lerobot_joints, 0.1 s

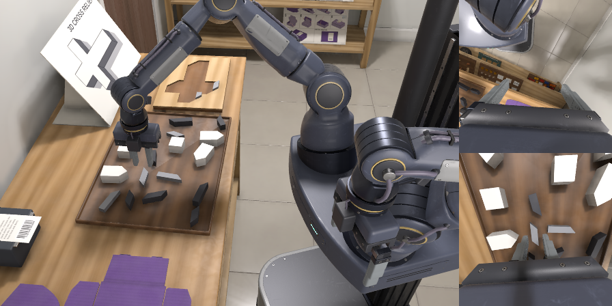R joints 17 46 20 82 -40 60 -49, 546 -259 70, -1 0 -100, -93 37 1, 29. L joints -34 -26 -17 120 -27 92 20, 230 279 296, 0 0 -100, 0 100 0, 110. Torso joints 463. Base. Camera 534 646 930, -18 -70 -69, -97 26 -1
{"right_j1.pos": 17.1, "right_j2.pos": 45.9, "right_j3.pos": 19.7, "right_j4.pos": 81.9, "right_j5.pos": -40.4, "right_j6.pos": 60.2, "right_j7.pos": -48.9, "right_grip.pos": 27, "left_j1.pos": -34.1, "left_j2.pos": -26.4, "left_j3.pos": -17.2, "left_j4.pos": 120.3, "left_j5.pos": -26.5, "left_j6.pos": 91.9, "left_j7.pos": 19.8, "left_grip.pos": 100, "t1.pos": 462.9, "forward.pos": 0.0, "left.pos": 0.0, "turn_left.pos": 0.0}

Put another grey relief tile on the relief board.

{"right_j1.pos": 16.1, "right_j2.pos": 47.6, "right_j3.pos": 19.4, "right_j4.pos": 80.8, "right_j5.pos": -40.7, "right_j6.pos": 59.6, "right_j7.pos": -48.1, "right_grip.pos": 27, "left_j1.pos": -34.1, "left_j2.pos": -26.4, "left_j3.pos": -17.2, "left_j4.pos": 120.3, "left_j5.pos": -26.5, "left_j6.pos": 92.0, "left_j7.pos": 19.8, "left_grip.pos": 100, "t1.pos": 462.9, "forward.pos": 0.1, "left.pos": -0.3, "turn_left.pos": 0.0}
